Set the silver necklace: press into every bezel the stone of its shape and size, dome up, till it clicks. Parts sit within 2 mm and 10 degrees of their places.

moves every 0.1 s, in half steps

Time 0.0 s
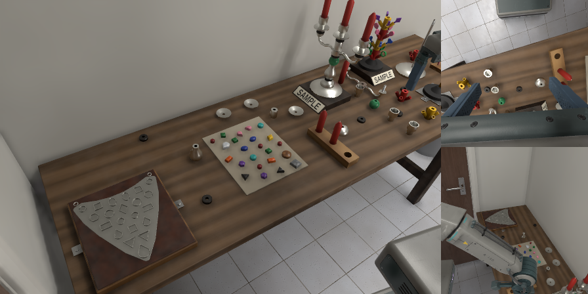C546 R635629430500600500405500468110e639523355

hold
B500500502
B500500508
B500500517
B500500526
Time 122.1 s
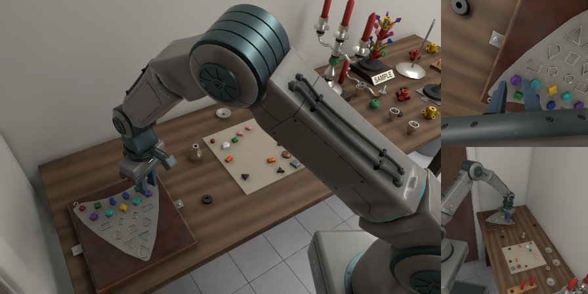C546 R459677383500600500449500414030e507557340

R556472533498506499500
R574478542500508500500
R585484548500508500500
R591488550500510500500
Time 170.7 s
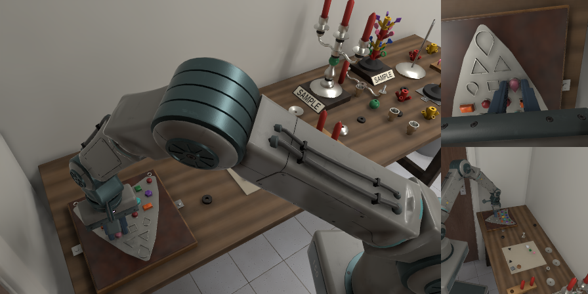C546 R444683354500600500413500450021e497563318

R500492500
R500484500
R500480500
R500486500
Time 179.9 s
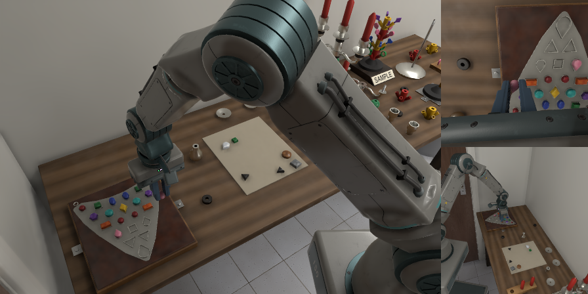C546 R467672372500600500420500440014e510549328

R456524446499470502500
R466526459499488502500
R480524476
R490520490500500500500
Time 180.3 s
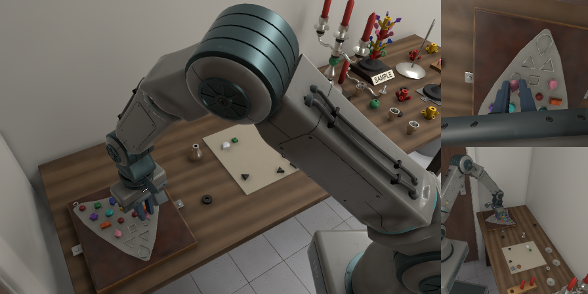C546 R459677363500600500429500430014e506553326

R497512497
hold
hold
hold
hold
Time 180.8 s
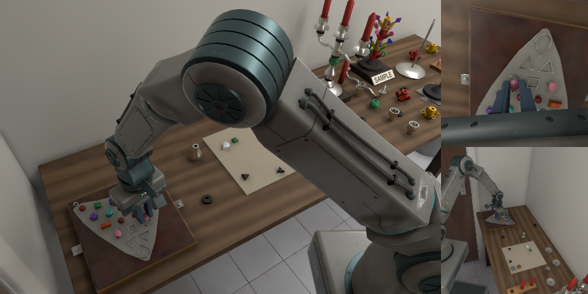C546 R459678362500600500429500430014e505554326

R503506500500496500500
R503510500500494500500
R503512500
R500512500
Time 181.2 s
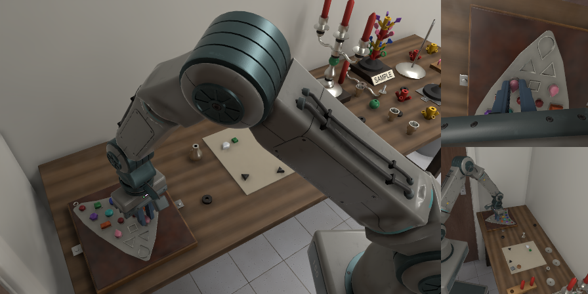C546 R459681362500600500431500428014e504555326

R500512500
R500512500
hold
hold
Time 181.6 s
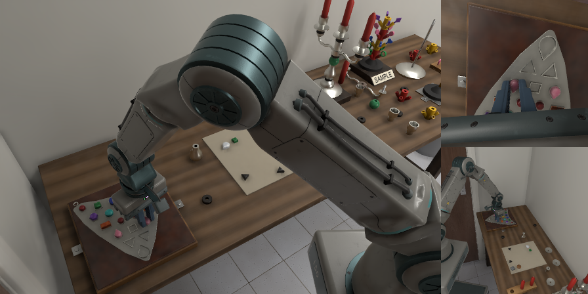C546 R459682362500600500431500428014e504556327

R500504500500500500510
R500504500500500500507
hold
hold
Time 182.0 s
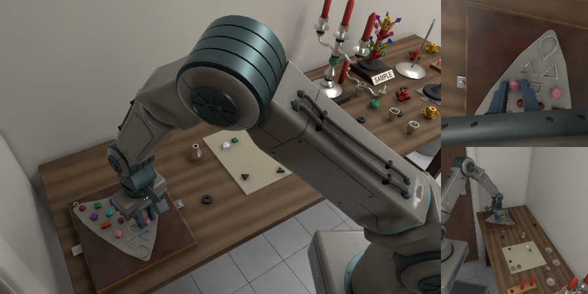C546 R459683362500600500431500428021e504556327

R500494500
R500484500
R500480500
R500486500
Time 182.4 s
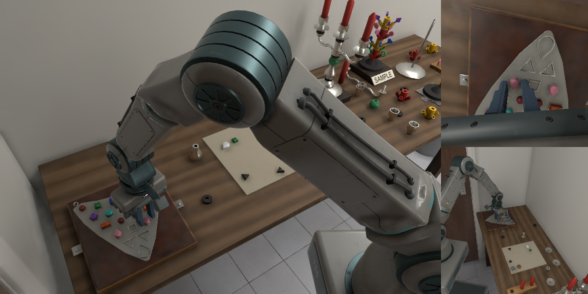C546 R459680362500600500431500428021e505554326

R500496500500500500479
R500502500
R500508500
R500516500
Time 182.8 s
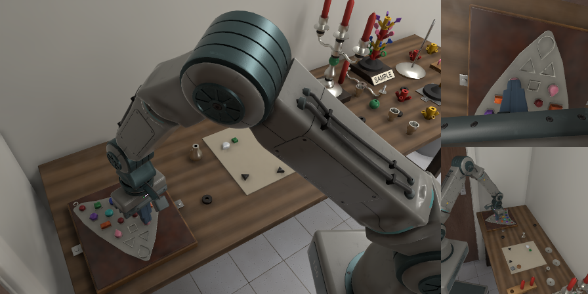C546 R459680362500600500431500428000e505554326

R500520500
R500528500
R500530500
hold
hold
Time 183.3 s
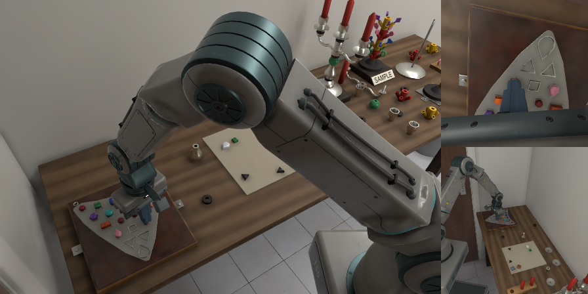C546 R459681362499600500431499428000e504555327

R500516500
R500504500
R502490501
R503476505500498500522
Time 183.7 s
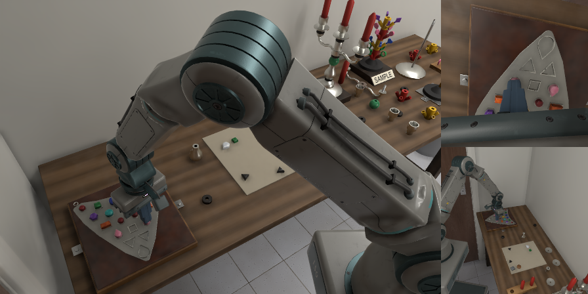C546 R459679362500600500431500428000e505554326

R516466518500500500500
R531466535
R547468556500504500500
R560472572500504500500
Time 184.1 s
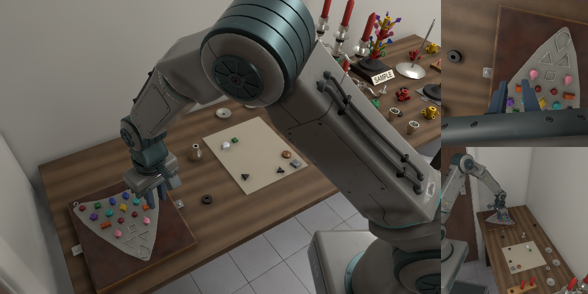C546 R467672372500600500430500429022e510549329

R567476583500506500500
R570482585500506500500
R570486585500508500500
R570490585500508500500
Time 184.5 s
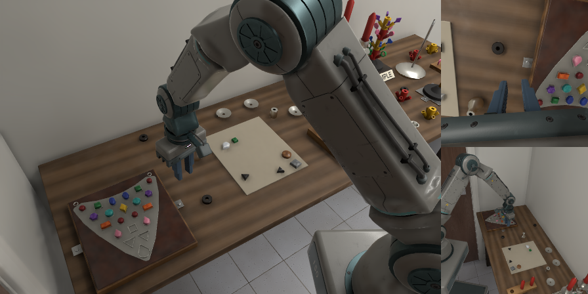C546 R482668390500600500426499433022e518546339

R569496587501508498500
R566502590501508498500
R565508591500506500500
R565514591500506500500
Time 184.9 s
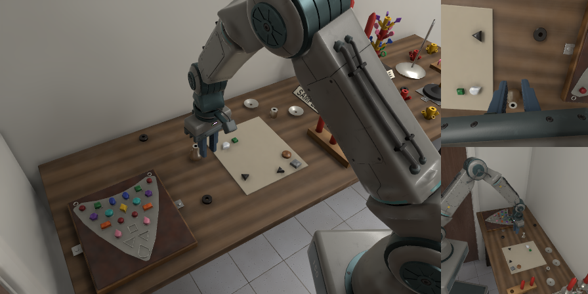C546 R497669409500600500423500436022e523547351

R562520592500508500500
R558524591500508500500
R553528590502506501500e512542558
R549532583502506501500e510544554
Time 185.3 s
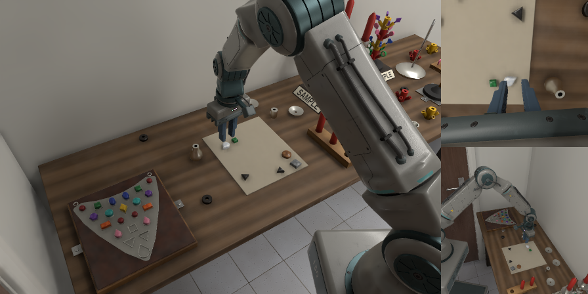C546 R510675428500600500420499440022e527555364

R538534564e512542548
R528534548e511536540
R516530528
R507524511
